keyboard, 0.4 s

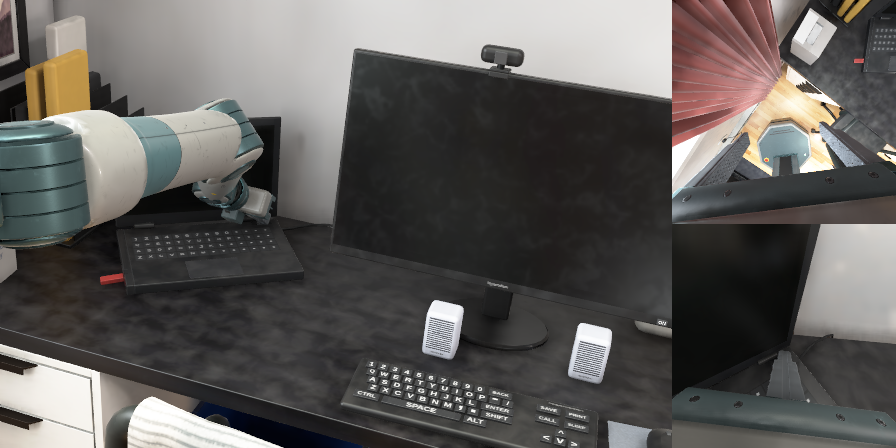R -91 812 1646, 31 62 72, 92 0 -39, 0. L -619 461 1106, 0 100 0, 90 0 44, 128. Camera 851, 3 44 90, 100 -7 0

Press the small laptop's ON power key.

R> f3
